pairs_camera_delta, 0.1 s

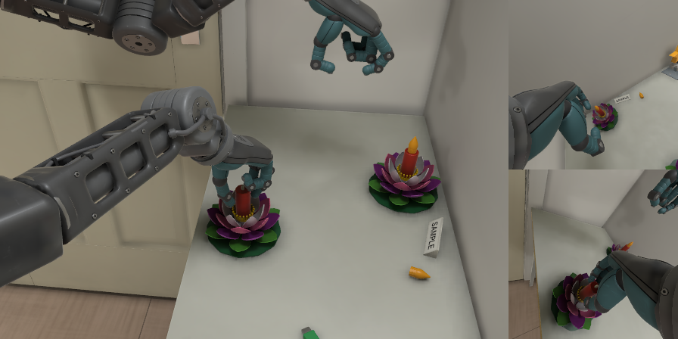R -21 38 829, 0 78 63, 78 -39 49, 29, tips 15 25 124, 24 69 125, 7 69 125, -10 40 66. L 143 -144 801, -1 80 60, -99 -7 8, 25, tips 16 -19 107, 16 -75 107, 6 -43 74, -10 -40 66. Base. Camera 647, 0 -77 -64

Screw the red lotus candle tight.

R: position x=+2 y=+0 z=+0 rotation rx=+0.5 ry=-14.6 rz=-12.2 grip=+1 thumb thumb_x=+0 thumb_y=+0 thumb_z=+0 index index_x=+0 index_y=+0 index_z=+0 middle middle_x=+0 middle_y=+0 middle_z=+0 ring ring_x=+0 ring_y=+0 ring_z=+0 | L: position x=+0 y=-1 z=+0 grip=+1 thumb thumb_x=+0 thumb_y=-1 thumb_z=+0 index index_x=+0 index_y=+0 index_z=+0 middle middle_x=+0 middle_y=+0 middle_z=+0 ring ring_x=+0 ring_y=+0 ring_z=-1
